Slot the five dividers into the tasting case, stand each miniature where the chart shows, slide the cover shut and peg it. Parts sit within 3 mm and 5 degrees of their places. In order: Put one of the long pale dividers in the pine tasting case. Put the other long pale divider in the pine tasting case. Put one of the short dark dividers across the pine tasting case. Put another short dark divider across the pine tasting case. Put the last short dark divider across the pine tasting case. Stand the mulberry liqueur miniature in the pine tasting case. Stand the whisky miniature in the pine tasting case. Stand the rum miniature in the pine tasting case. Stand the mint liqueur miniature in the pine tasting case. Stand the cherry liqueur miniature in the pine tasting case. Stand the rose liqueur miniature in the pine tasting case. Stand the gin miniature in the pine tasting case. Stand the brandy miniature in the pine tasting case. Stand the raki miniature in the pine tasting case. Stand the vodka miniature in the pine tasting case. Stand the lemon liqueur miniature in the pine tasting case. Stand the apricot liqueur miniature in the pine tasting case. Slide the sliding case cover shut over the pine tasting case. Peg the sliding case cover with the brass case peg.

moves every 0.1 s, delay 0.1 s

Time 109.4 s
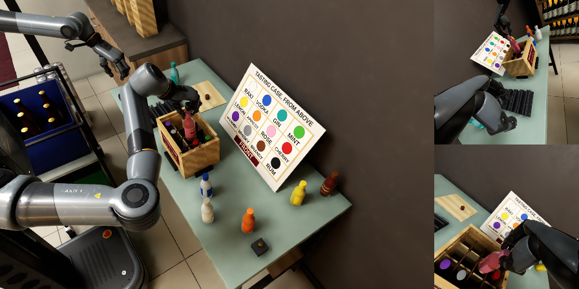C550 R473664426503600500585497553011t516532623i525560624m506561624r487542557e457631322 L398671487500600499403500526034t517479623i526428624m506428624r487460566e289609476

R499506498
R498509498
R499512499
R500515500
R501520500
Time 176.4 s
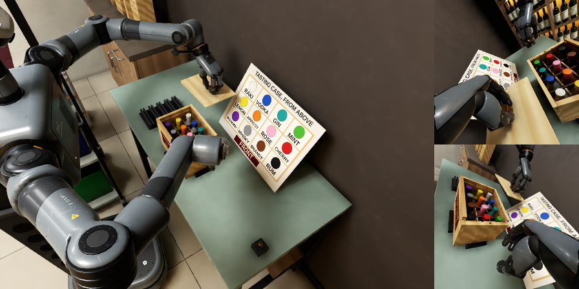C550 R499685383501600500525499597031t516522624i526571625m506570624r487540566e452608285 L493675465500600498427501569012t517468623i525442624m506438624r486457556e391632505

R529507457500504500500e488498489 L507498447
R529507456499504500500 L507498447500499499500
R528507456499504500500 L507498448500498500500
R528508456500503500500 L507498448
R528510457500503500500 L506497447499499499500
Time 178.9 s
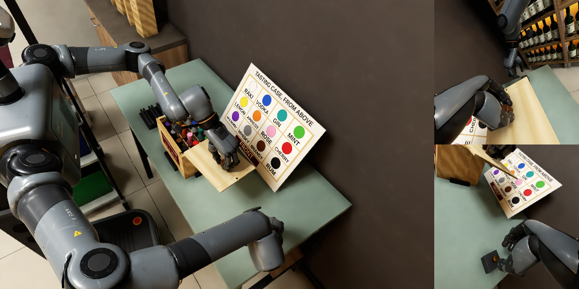C550 R531704332501600499539500592021t517530623i525567624m506568624r487541565e449615281 L501674382502600496423504563011t517468623i525442624m506438624r486457556e426638475

R471478535500490500500t500496501i500500501m500500501r500500501 L478491547
R469482538500488500500 L477495549
R468484539500487500500e499491501 L477497548e465494536
R467487539500487500500e501492503 L477498548
R468488539500487500500e503495504 L477499549
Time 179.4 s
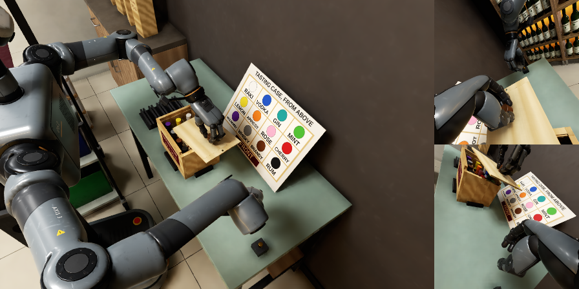C550 R513692355502600499517500599024t517526624i525567625m506567625r487540566e447610280 L488671411503600496423505563011t517468623i525442624m506438624r486457556e408636495

R467489539500487501500e506497506 L477499549
R467488540501487501500 L477499548
R467489540501488501500 L477500548
R467489539500487500500 L477500549
R468488539500487500500 L477499549
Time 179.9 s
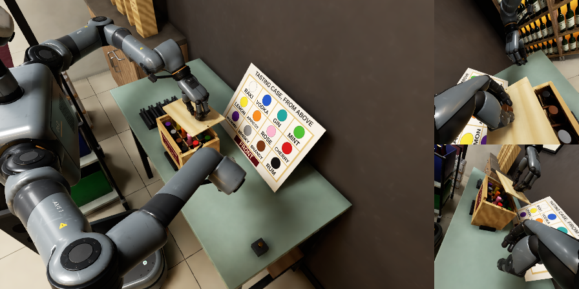C550 R497687374501600500495500600025t517526624i525567625m506567625r487540566e452609284 L477671435503600497423504563011t517468623i525442624m506438624r486457556e384630508

R467489540500487500500e515498517 L477499549
R467490540500487500500e516497520 L478500549t501482494i500506498m500512494
R468490539500487500500e517499523 L478500549
R467491539500487501500e518500526 L478501549500499501500
R467492540500488501500e518500528 L478502547
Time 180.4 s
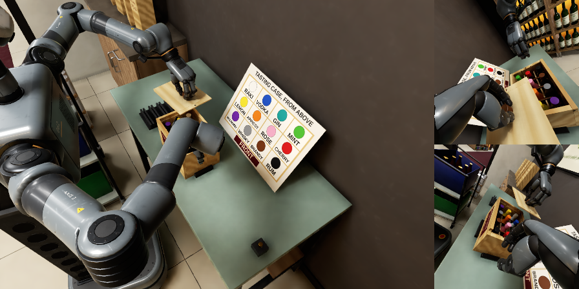C550 R480681397501600499470501596025t517526624i525567625m506567625r487540566e461608296 L465671462503600496423504563011t516468623i525442624m506438624r486457556e360618510

R467495539500488500500e518502532 L480503543
R470500537501489500500e516503532 L485504533
R475505532501492500500 L490505521
R484511519500495500500 L495504510
R493515507 L499501503
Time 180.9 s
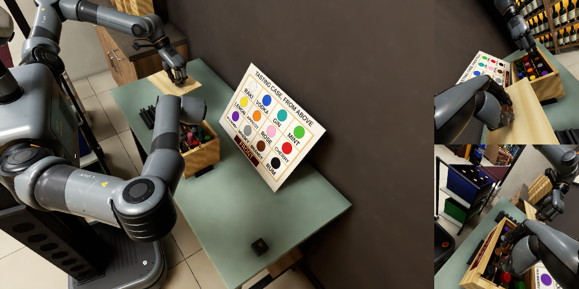C550 R464681416501600499452501588025t517526624i525567625m506567625r487540566e469610312 L457673480502600496422504563012t516468623i525442624m506438624r486457556e352611508

R498510501 L500500499501500501500
hold
hold
hold
R500507502501500501500
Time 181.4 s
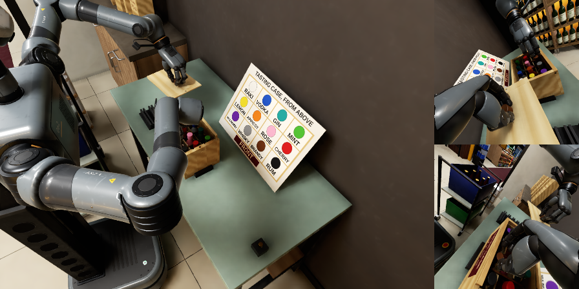C550 R463684417501600499452501588025t517526624i525567625m506567625r487540566e470611313 L457673480502600497422503563012t516468623i525442624m506438624r486457556e352611508

R500513502
R500514501
R500512501
R499511500
R499510500
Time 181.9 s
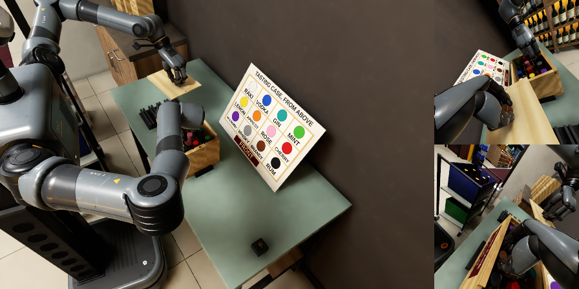C550 R463690418500600500452500588025t517526624i525567625m506567625r487540566e471615314 L457673480502600497422503563012t516468623i525442624m506438624r486457556e352611508

R500506500
hold
hold
Rt500503500i500495500m500497500
Rt500506500i499493500m500494500
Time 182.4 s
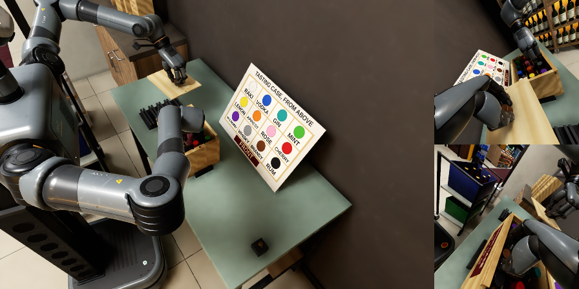C550 R463693418500600500452500588023t517527624i525566625m506566625r487540566e471616314 L457673480502600497422503563012t516468623i525442624m506438624r486457556e352611508

Ri499493500
Rt500505500i499493500m500494500
Rt500500499i500498499m500494499
Rt500505499i500496499m500498499
Rt501515495i499493497m500496497r500500498
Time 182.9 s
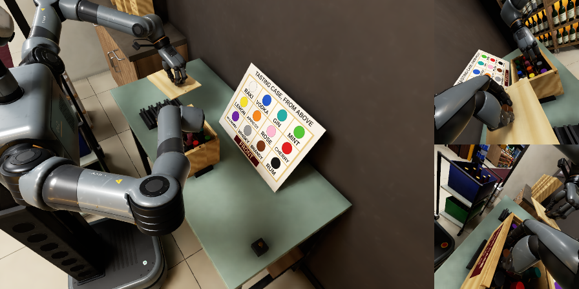C550 R463693418500600500452500588015t517529624i525560625m506560625r487540566e471616314 L457673480502600497422503563012t516468623i525442624m506438624r486457556e352611508

Rt502519495i499492497m500495497r500500497
Rt502517495i499492497
Ri499491497m500493497r500500497
Rr500500497
Rr500500497
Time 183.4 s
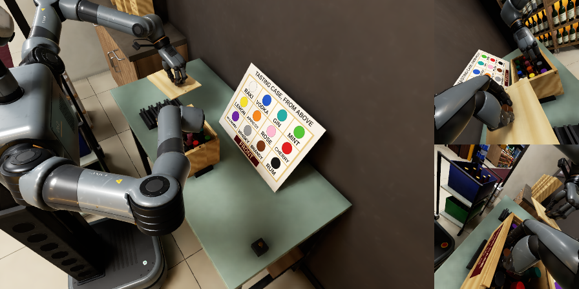C550 R463693418500600500452500588012t517531623i525560625m506560624r487541562e471616314 L457673480502600497422503563012t516468623i525442624m506438624r486457556e352611508

hold
Rr500500497
hold
hold
R499498501r500501498
R499497502501500501500
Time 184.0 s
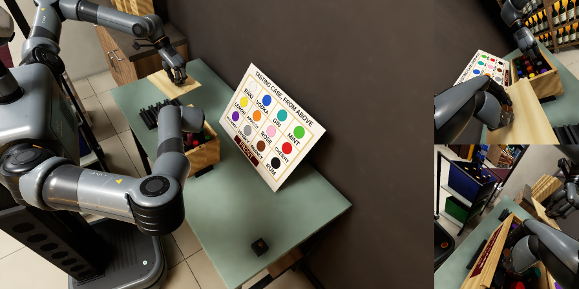C550 R463693418500600500452500588012t517531623i525560625m506560624r487541558e471616314 L457673480502600497422503563012t516468623i525442624m506438624r486457556e352611508

R500499502
R500502501501500500500r500502499
R500502500
hold
hold
hold
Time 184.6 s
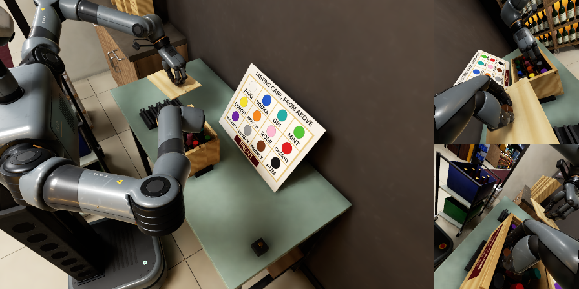C550 R463693419499600502452498588014t517530624i525560625m506561625r486543556e471617314 L457673480502600497422503563012t516468623i525442624m506438624r486457556e352611508

Rt501508498i500495499m500497499
Rt501500500i500499500m500499500
Rt500499500i500501500m500501500
Rt500499500i500502500m500502500
Rt500499500i500502500m500503500
R500498500t500498500i500503500m500503500e500496502
R499490500t500497500i500503500m500503500e499492500
R499481499e498491497
R499479497t500500499i500503500r500498504e497491494
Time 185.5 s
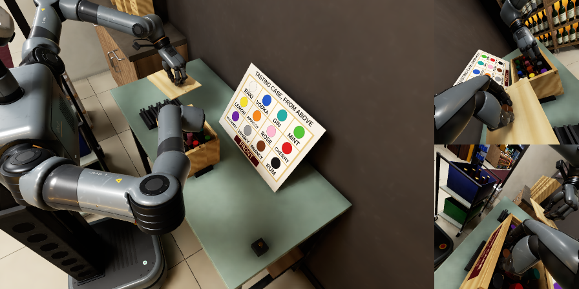C550 R463690419499600502452498588021t517527624i525564625m506565625r486543556e470614314 L457673480502600497422503563012t516468623i525442624m506438624r486457556e352611508

R500481496t500501500r500499505e497492494
R501488497i500501499r500499505e498495497
Rr500499506
hold
Rr500499504
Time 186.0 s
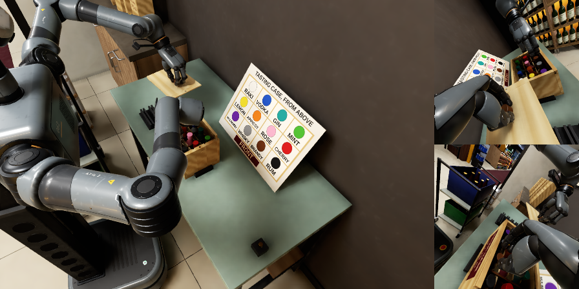C550 R463683418500600502452498588022t517528624i525566624m506566625r487541564e469611312 L457673480502600497422503563012t516468623i525442624m506438624r486457556e352611508

R500499499t500497500i500503500m500503500 L500499498
R505494492t500495500i500505500m500505500 L505499488
R513489484500502500500 L511500476
R523492472500506500500 L517500463
R531499462500510500500 L521499454
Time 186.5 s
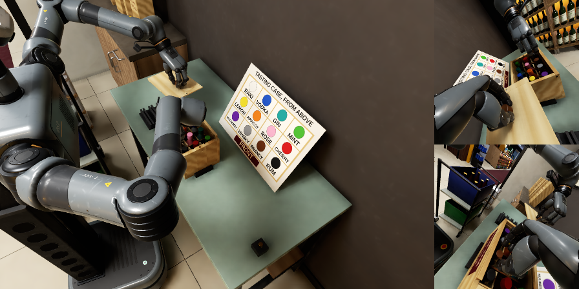C550 R467680413500600502454498589031t517523624i526571624m506571625r487540566e467610305 L460673473501600497422503563012t516468623i525442624m506438624r486457556e357616510

R534504458500512500500e482496467 L523499450e535524504
R535507458499513500500e482496471 L524499449e539523501
R535509459499514500500e482498474 L523500449e542524497
R534511459499514500500e482499476 L523500449499501499500e545523493
R534511458500513500500e483500479 L523500449e547520489
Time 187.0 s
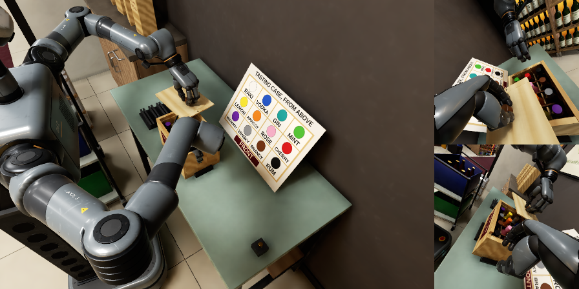C550 R485684390500600501477499597032t517523624i526571624m506571625r487540566e456609289 L472673445501600497422503563012t516468623i525442624m506438624r486457556e379630509

R534512458500513500500e485500483 L523500449
R534512458499514500500 L523499449
R534512458499514499500 L523499450
R534511459500514499500 L523500450
R534511459500513500500 L523500450
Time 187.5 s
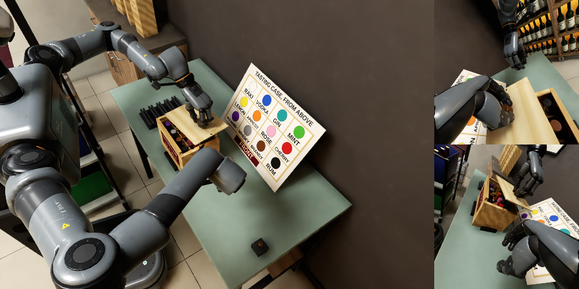C550 R504690366501600501503499600032t517523624i526571624m506571625r487540566e449610281 L485673417501600496423503563012t516468623i525442624m506438624r486457556e405638497

R534512459499513500500 L524500450
R534513458499514500500 L524501451e538501464
R534515459499514500500 L523501451e535498462
R533517460500513499500 L522502452500500499500e531497461
R530520463500512499500 L520504458e525499463
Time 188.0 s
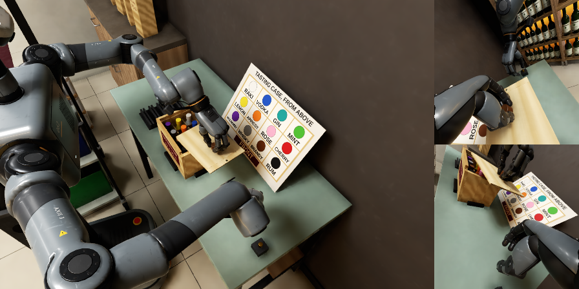C550 R522698343500600500528500596032t517523624i526571624m506571625r487540566e448614280 L497673389501600497423503563012t516468623i525442624m506438624r486457556e425638476

R526522468499510500500 L516506466500500499500
R517522480499506500500e508508507 L510512481
R508520491500503499500 L504516495
R502511499 L501511502
R499503501
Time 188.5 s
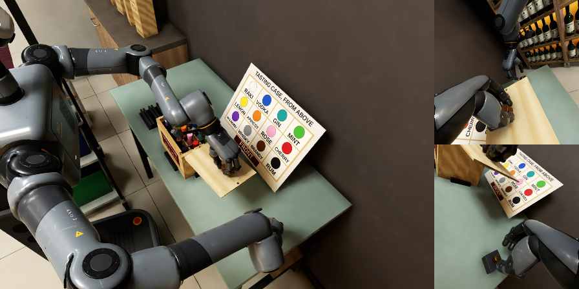C550 R532709331500600500540499591032t517523624i526571624m506571625r487540566e452619282 L503679376502600497423503563012t516468623i525442624m506438624r486457556e430640467

R499499500499500500500
hold
R500500500
hold
hold
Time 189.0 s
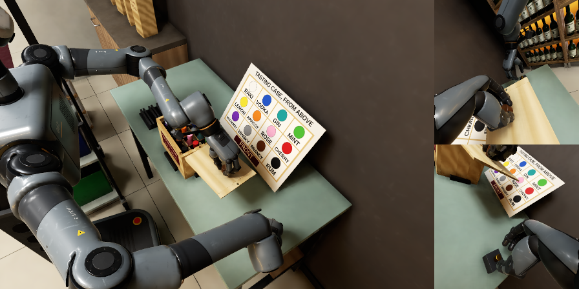C550 R532710331501600499540500591032t517523624i526571624m506571625r487540566e452618283 L503679377502600497423504563012t516468623i525442624m506438624r486457556e430641467

hold
Li500505499m500513494
R500499501
hold
hold
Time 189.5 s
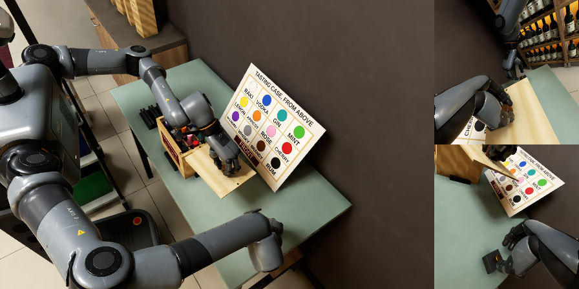C550 R532709331501600499540500591032t517523624i526571624m506571625r487540566e452618283 L503679377502600497423504563012t516468623i525442624m506438624r486457556e430641467

L499499501
L499500501
L498502502500501500500
L498503504
L498503504499501500500
L497503504499501500500
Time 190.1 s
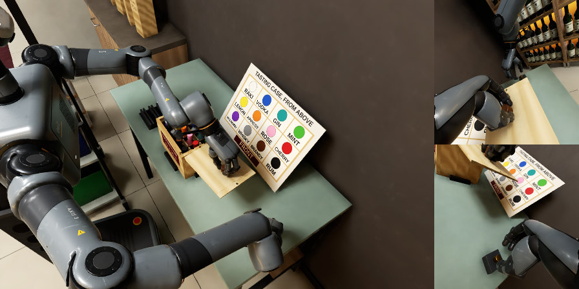C550 R532709331501600499540500591032t517523624i526571624m506571625r487540566e452618283 L502680378502600496423504564012t516468623i525442624m506438624r486457556e429641469

L497503504499502500500
L498504503
L498504503500501500500
L498503503
L498503503
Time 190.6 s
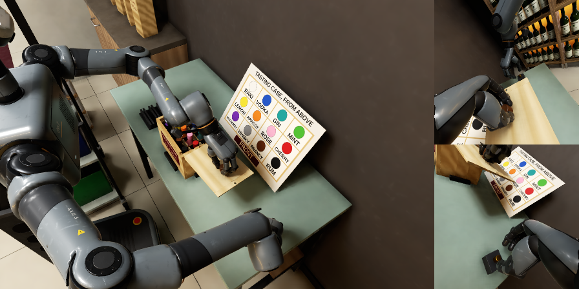C550 R532709331501600499540500591032t517523624i526571624m506571625r487540566e452618283 L501683380502600495425505566012t516468623i525442624m506438624r486457556e427643471

L498504503
L498504503
L497502504
L497501504
L498500504
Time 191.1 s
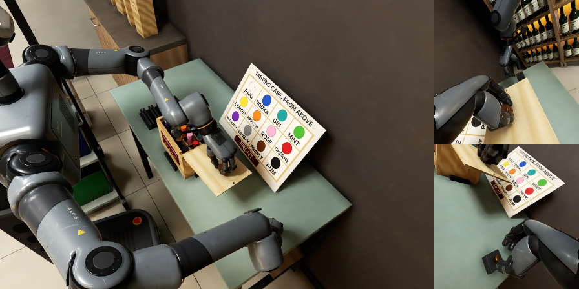C550 R532709331501600499540500591032t517523624i526571624m506571625r487540566e452618283 L500684382502600495425505566012t516468623i525442624m506438624r486457556e426644473

L498499505
L499499505
L500500505
L499500504500501500500
L498500504
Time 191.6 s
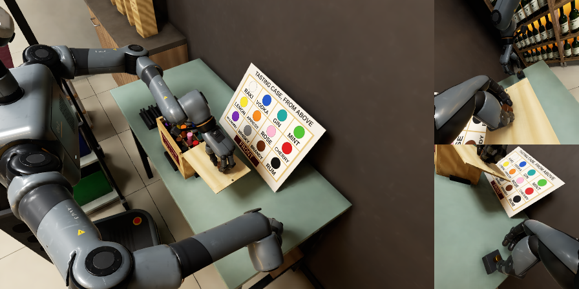C550 R532709331501600499540500591032t517523624i526571624m506571625r487540566e452618283 L499684384502600495425505566012t516468623i525442624m506438624r486457556e425644474

L497500504500501500500
L496499504500501500500
L496499503500501500500
L498500501
hold
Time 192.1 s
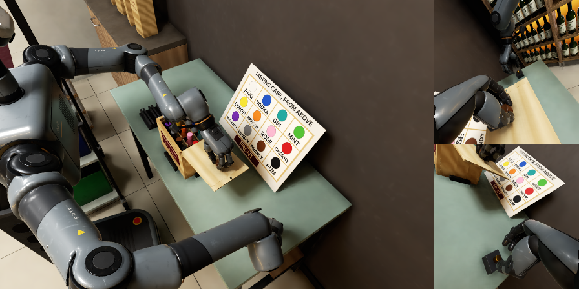C550 R532709331501600499540500591032t517523624i526571624m506571625r487540566e452618283 L498684386502600495426505567012t517468623i525442624m506438624r486457556e424644476

hold
hold
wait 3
L495500501500503500500
L490500504501505500500
L488501507501504500500
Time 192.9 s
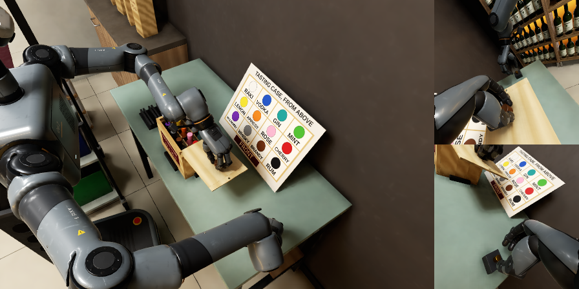C550 R532709331501600500540500591032t517523624i526571624m506571625r487540566e452618283 L496684386502600496429504570012t517468623i525442624m506438624r486457556e423644478

L488501509501503501500
L488501513501502501500
L489501517501501501500
L487501520501500501500
L486500522
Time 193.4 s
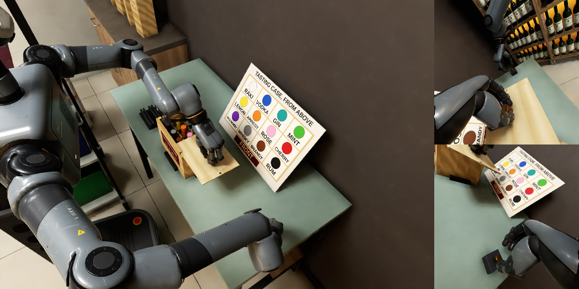C550 R532709331501600500540500591032t517523624i526571624m506571625r487540566e452618283 L489685394501600498431502572012t517468623i525442624m506438624r486457556e417643485

L485500525
L484500526e480493520
L483500526
L483500525
L484500526501500501500
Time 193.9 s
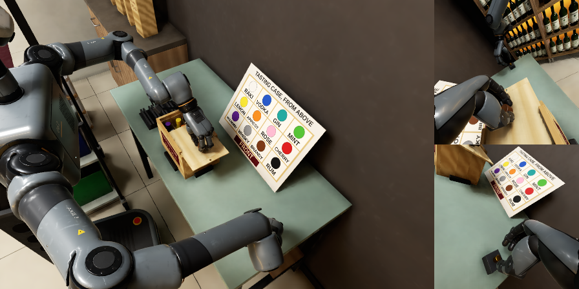C550 R532709331501600500540500591032t517523624i526571624m506571625r487540566e452618283 L481685408501600498431502572012t517468623i525442624m506438624r486457556e405641496

L485501526
L486501522
L488500518
L494500510
L499501503
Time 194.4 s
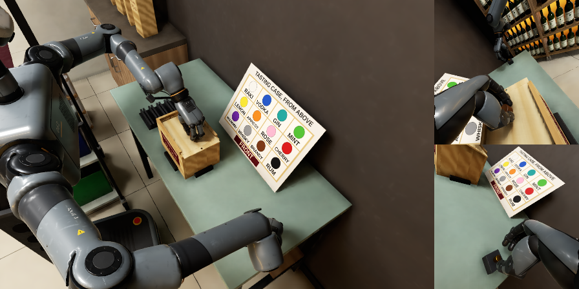C550 R532709332501600499540500591032t517523624i526571624m506571625r487540566e452618283 L474685419500600499431501572012t517468623i525442624m506438624r486457556e395638502

hold
L500500500
hold
R500500500 L499501502
L498501504
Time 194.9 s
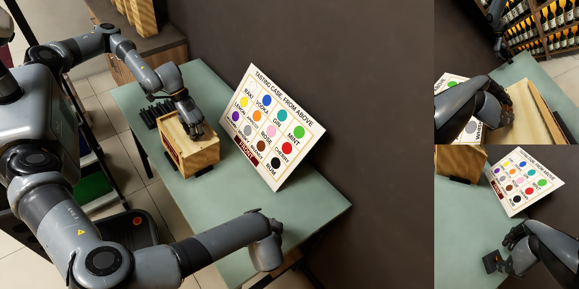C550 R532709331501600499540500591032t517523624i526571624m506571625r487540566e452618283 L474685419500600499431501572011t517468623i525442624m506438624r486457556e395638503

L497501505
L497501505500500501500
L498501504
L498501505
L497501505
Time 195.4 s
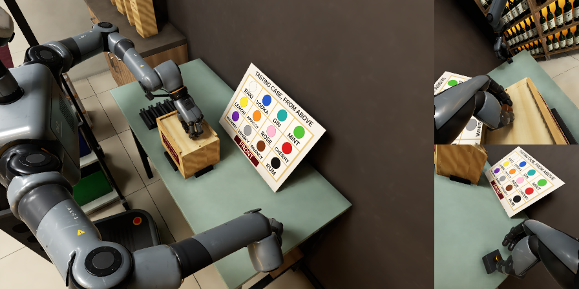C550 R532709331501600500540500591032t517523624i526571624m506571625r487540566e452618283 L473685421500600498431501572011t517467623i525442624m506437624r486457556e393638504

L500500500i500507497
hold
hold
hold
hold
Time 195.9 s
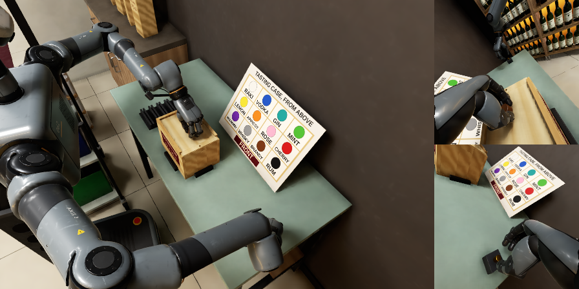C550 R532709331501600499540500591032t517523624i526571624m506571625r487540566e452618283 L473685421499600499431500572011t517467623i525442624m506437624r486457556e393638504

hold
R497506500 L500501500
R494513500t500505500i500498500m500497500
R495516500t500507500i500496500m500494500
R499514500
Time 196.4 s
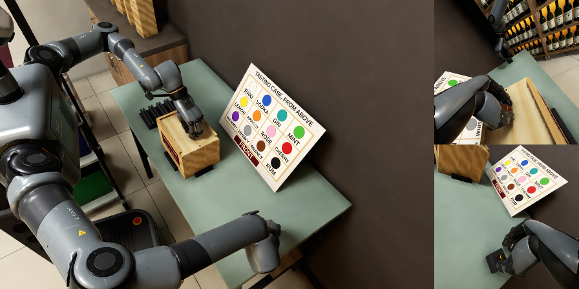C550 R530714331501600499540500591025t517526624i526569624m506568625r487540566e452620283 L473685421499600499431501572011t517468623i525442624m506437624r486457556e394638503

R500508500t500505500i500496500m500494500
R500503500t500505500i500496500m500494500
Rt500505500i500496500m500494500
Rt500505500i500496500m500494500
Rt500505499i500496500m500494499
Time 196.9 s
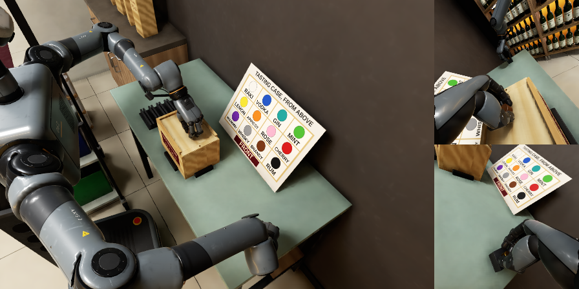C550 R530716331501600500540500591011t517533624i525563624m506559625r487540566e453621283 L473685421499600499431500572011t516468623i525442624m506437624r486457556e394638503

Rt500500499i500496500m500499499
Ri500496500
Ri500496500
Ri500495500
Rt500499500i500495500
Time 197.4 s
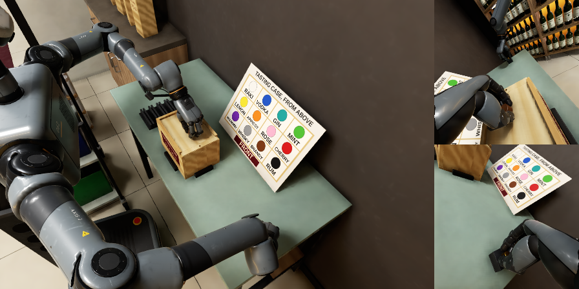C550 R530716331501600499540500591009t517533623i524557625m506559625r487540566e453621283 L473685421499600499431500572011t517468623i525442624m506437624r486457556e394638503

Ri500495500
Rt500504499i500499499m500498499
Rt501510498i500498498m500496498r500500498
R500500499t501511497i500497498m500495498r500500497
Rm500494498
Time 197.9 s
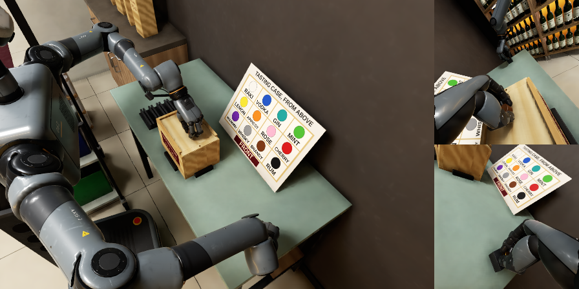C550 R530716331501600499540500592004t517535623i524553624m506558624r487540565e453621283 L473685421499600499431500572011t517468623i525442624m506437624r486457556e394638503

Rr500500497
Ri500497499r500500497
Rm500493497
Rt500509498r500500497 Lt500491497i500503499m500507497
Ri500497499 L500500501t500501500i500501500m500501500
